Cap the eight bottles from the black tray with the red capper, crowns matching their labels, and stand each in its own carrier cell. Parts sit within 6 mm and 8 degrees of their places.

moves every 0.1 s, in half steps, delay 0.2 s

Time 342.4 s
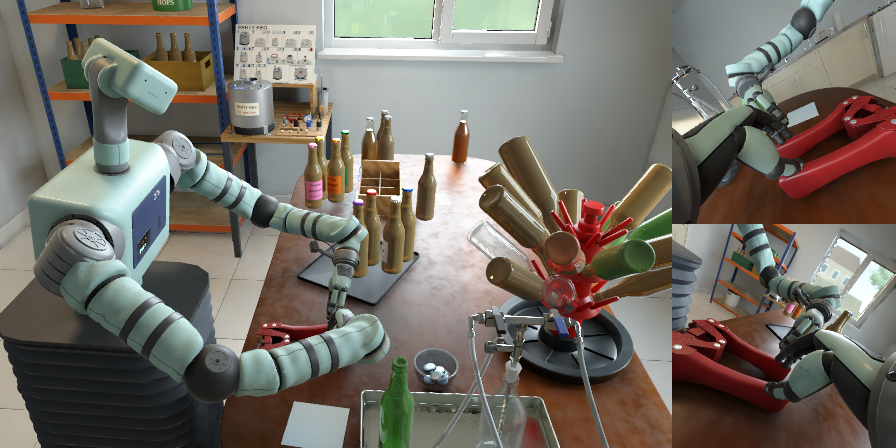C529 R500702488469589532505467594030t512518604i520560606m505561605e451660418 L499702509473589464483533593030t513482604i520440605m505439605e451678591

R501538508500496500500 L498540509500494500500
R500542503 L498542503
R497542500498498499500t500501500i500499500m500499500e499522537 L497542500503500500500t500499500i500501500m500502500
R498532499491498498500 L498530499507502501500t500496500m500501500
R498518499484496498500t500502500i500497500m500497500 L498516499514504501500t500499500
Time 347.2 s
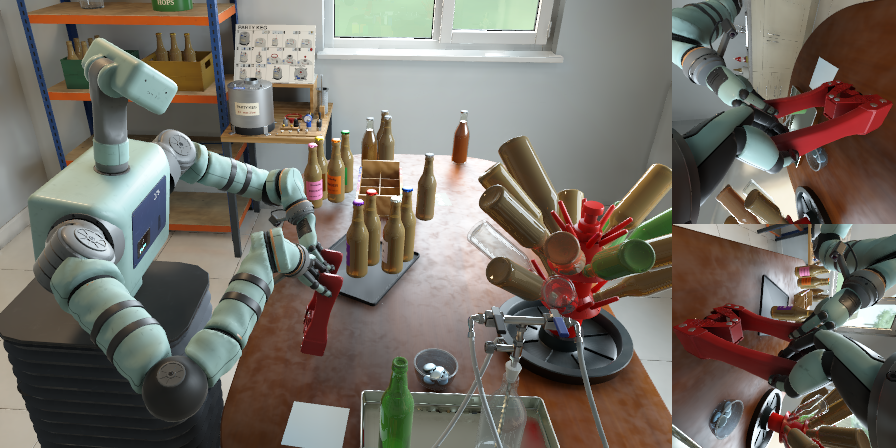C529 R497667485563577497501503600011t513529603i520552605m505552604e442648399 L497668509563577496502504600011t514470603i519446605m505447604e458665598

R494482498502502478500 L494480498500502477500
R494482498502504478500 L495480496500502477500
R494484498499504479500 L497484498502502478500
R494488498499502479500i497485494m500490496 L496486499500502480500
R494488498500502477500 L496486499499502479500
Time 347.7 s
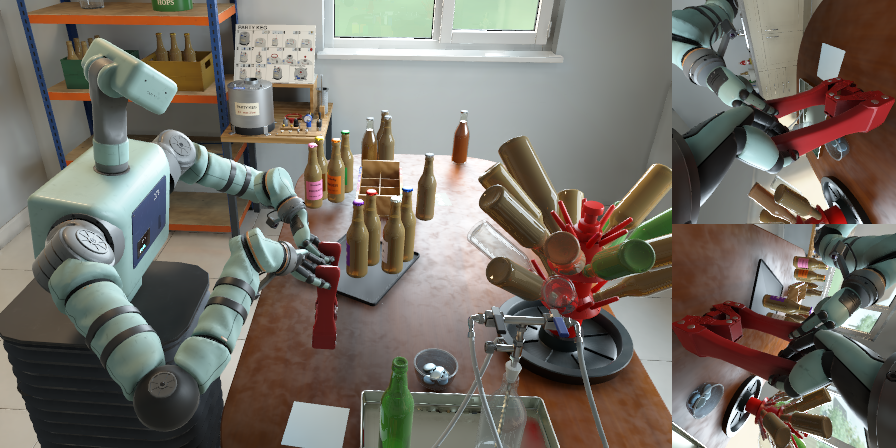C529 R497662484578563496504502600011t513529603i520552605m505552604e439652397 L498662508578562495504503600011t514470603i519446605m505447604e457667597

R494488498500502474500 L497488498501502476500
R494492498501502473500 L495490496501502473500
R492494497501504473500 L495492496499502472500e477526500
R492496497500504474500 L497496498500502474500
R496492499499502482500 L498492499502502481500
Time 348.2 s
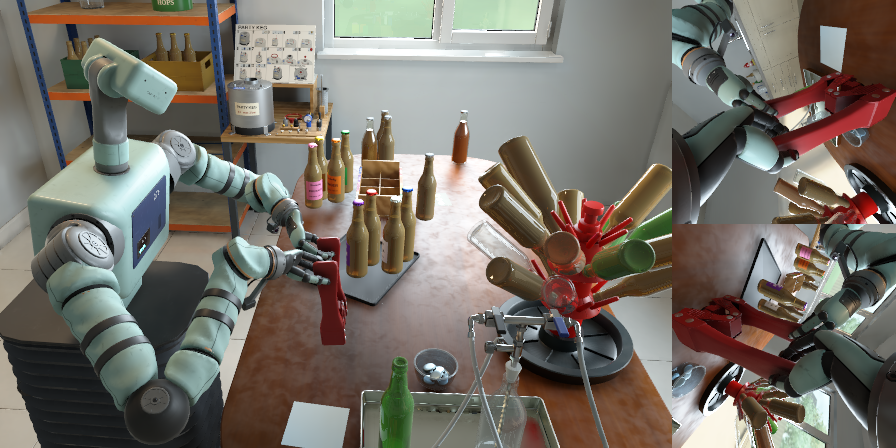C529 R496659483590543494506501600011t513529603i519552605m506552604e435659397 L498659507590543493507501600011t514470603i519446605m505447604e454671598

R502484501 L500482503
R506468505 L506466505
R511452506 L511450506
R512434507 L512434507
R514418508 L514420508t501476488
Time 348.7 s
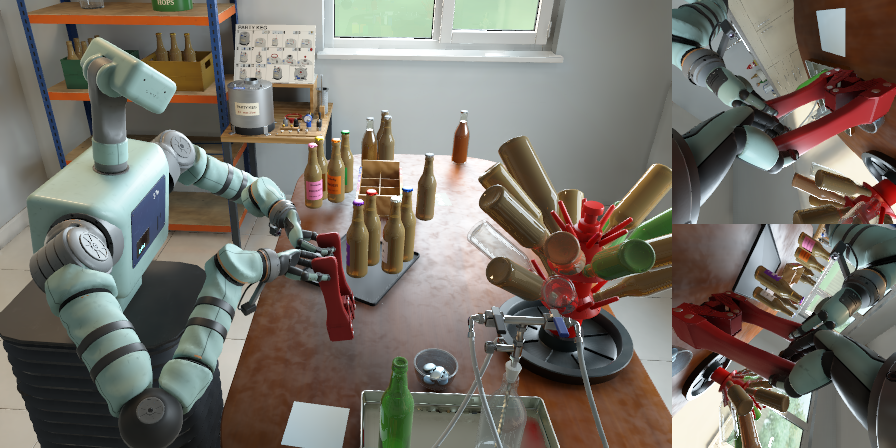C529 R497655483595531493508500600011t513529603i519552605m506552604e433662398 L499655507595531492508499600011t514470603i520446605m505447605e453671598

R518410509 L517412511
R520406510 L520406510
R520404510 L520404510
R518406509 L518406509
R514414508 L515414510e521446493
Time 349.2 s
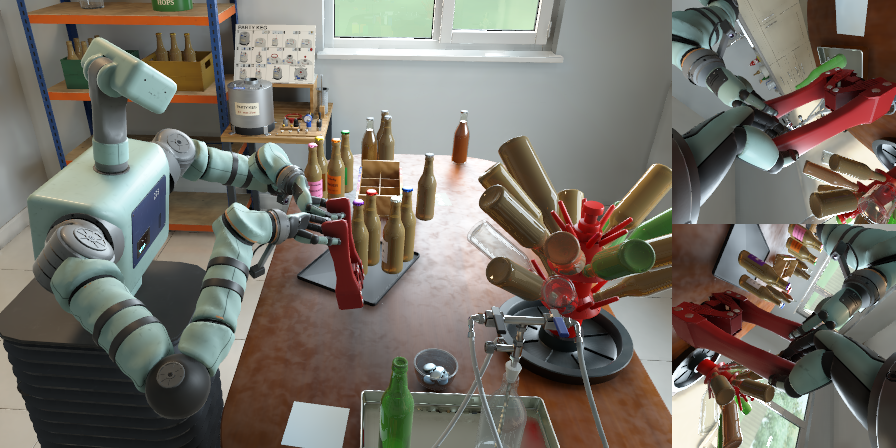C529 R502634485595532492508500600011t513529603i519552605m506552604e445646400 L504634509595531492508499600011t513470603i520446605m505447605e464655598

R512428507 L512428507e516458492
R509444505 L508444506
R505460504500500497500 L505460504498498499500
R502474501 L502476501
L497488500
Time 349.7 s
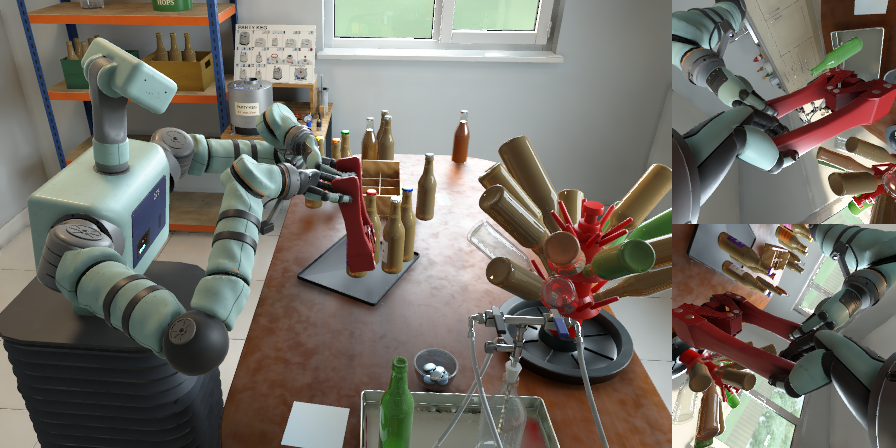C529 R507614487594532493508500600011t514529603i519552605m506552604e452631404 L509614511595531492508499600011t513470603i520446605m505447605e469640596

hold
hold
hold
hold
hold
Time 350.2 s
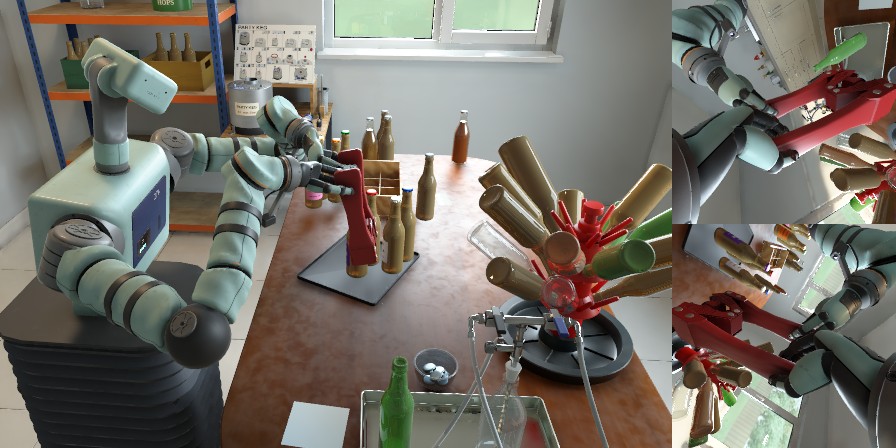C529 R508611487595531493508500600011t514529603i519552605m506552604e452629405 L509611512595531493508500600011t513470603i520446605m505447605e470638596

hold
hold
B501503504
B502513516
R498496506 L498498506 B504527533
L498498519498500499500 B506540549
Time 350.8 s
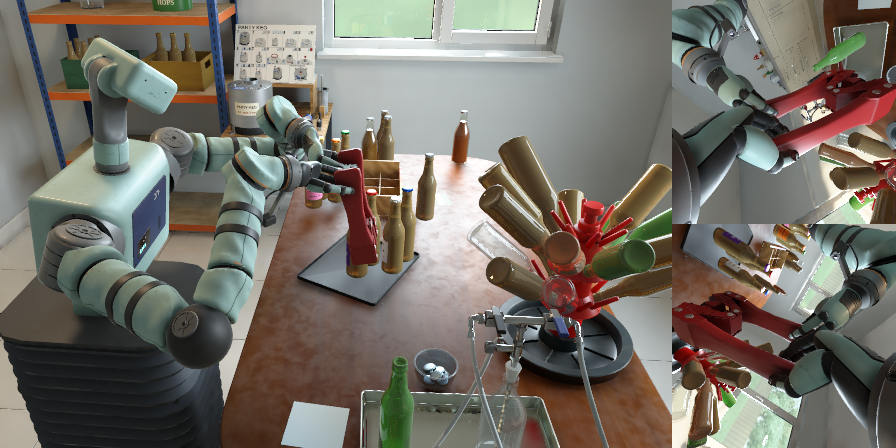C529 R508611489595531494507500600011t513529603i519552605m506552604e453629406 L510611513595531494507499600011t513470603i520446605m505447605e469638597

B508548559
B508552564
B507552563
B506547557
B506537546
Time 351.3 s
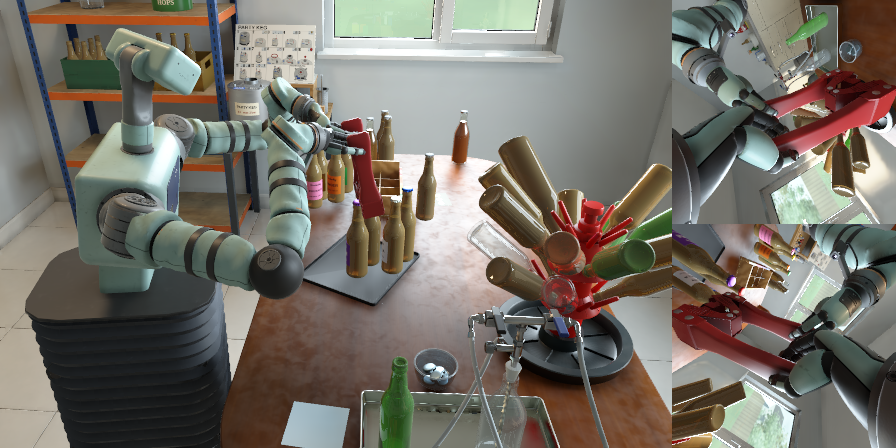C529 R515612543594531513486501599011t513529603i519552605m506552604e475629444 L511612567594531513486500599011t513470603i520446605m505447605e455638635

B504525531
B502511514
hold
hold
hold
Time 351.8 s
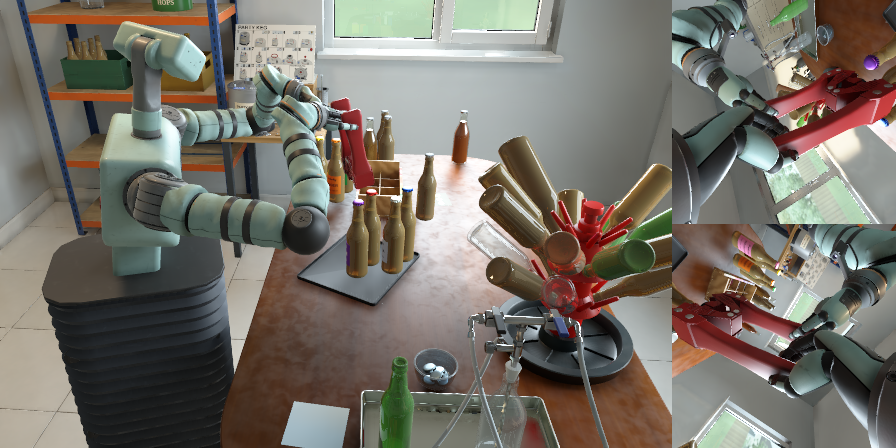C529 R512611574592531525474501597011t514529603i519552605m506552604e487629475 L505612597592530524474500597011t513470603i520446605m505447605e440638662

hold
hold
hold
hold
hold
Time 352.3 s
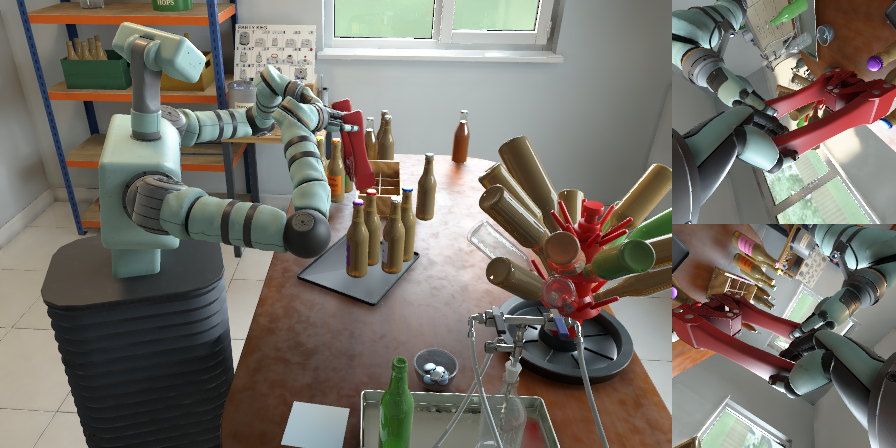C529 R512611572592531525474500597011t514529603i519552605m506552604e487629476 L506612596592531524474500597011t513470603i519446605m505447605e440638662

hold
R506494502 L506494502498500499500
R519492508503502500500t502526487i498486495 L518492509
R536490513504502501500 L536488516497500498500
R549486518 L550486517
